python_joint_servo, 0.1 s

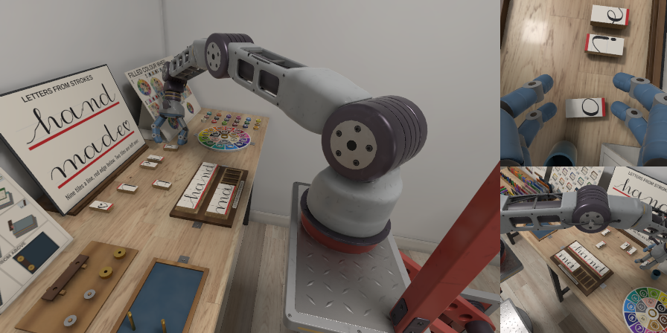R joints 41 78 38 18 87 -56, 816 -396 51, -7 48 -88, 99 17 1, 65, tips 18 -41 147, 18 40 147, -18 40 146, -18 -41 147. Torso joints 473. Base. Camera 399 419 521, 10 -84 -54, -98 -18 9
arm.servo_j([0.724, 1.364, 0.659, 0.313, 1.520, -0.976])
arm.gripper.move(0.065)
arm.move_thumb(0.018, -0.041, 0.147)
arm.move_index(0.018, 0.040, 0.147)
arm.move_middle(-0.018, 0.040, 0.146)
arm.move_ring(-0.018, -0.041, 0.147)
torso.move(0.473)
base.move(0.000, 0.000, 0.000)

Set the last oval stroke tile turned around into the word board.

arm.servo_j([0.722, 1.418, 0.597, 0.307, 1.532, -0.987])
arm.gripper.move(0.063)
arm.move_thumb(0.018, -0.039, 0.147)
arm.move_index(0.018, 0.038, 0.147)
arm.move_middle(-0.018, 0.038, 0.147)
arm.move_ring(-0.018, -0.039, 0.147)
